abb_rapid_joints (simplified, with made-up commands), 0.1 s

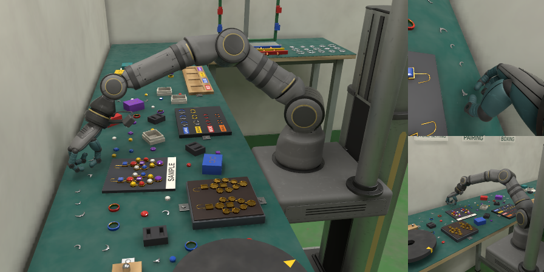R joints 21 46 35 70 -6 38 -32, 639 76 17, -1 0 -100, 82 57 0, 5, tips 15 27 90, 15 52 92, 5 37 62. Torso joints 396. Base. Camera 447 901 504, -11 -89 -45, -99 12 0
MoveAbsJ [20.9,46.5,35.4,70.3,-6.2,37.8,-32.4], v10, fine, tool0;
g_MoveTo 5.4;
Set_thumb [14.6,26.5,90.4];
Set_index [15.1,52.4,91.7];
Set_middle [5.3,36.7,62.4];
Set_torso [395.6];
Set_base [0.0,0.0,0.0];

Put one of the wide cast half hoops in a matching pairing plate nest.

MoveAbsJ [20.9,46.6,35.3,70.8,-6.3,37.2,-32.4], v40, fine, tool0;
g_MoveTo 5.7;
Set_thumb [14.6,26.9,90.2];
Set_index [15.0,52.6,91.5];
Set_middle [5.3,37.3,62.1];
Set_base [0.1,0.0,0.0];
